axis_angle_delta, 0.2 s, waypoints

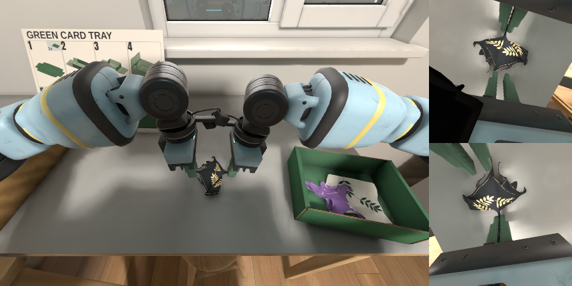R 484 -46 799, -2 19 -98, 100 0 -2, 2. L 475 54 820, -1 -10 -99, -100 -1 1, 14. Base. Head 0 46. Camera 241 0 1153, 70 0 -72, 0 -100 0

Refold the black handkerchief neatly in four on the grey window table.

right position: 0.0 0.0 0.0; gripper: 0.0
left position: -0.3 0.0 -0.9; gripper: 1.2
base: 0.0 0.0 0.0
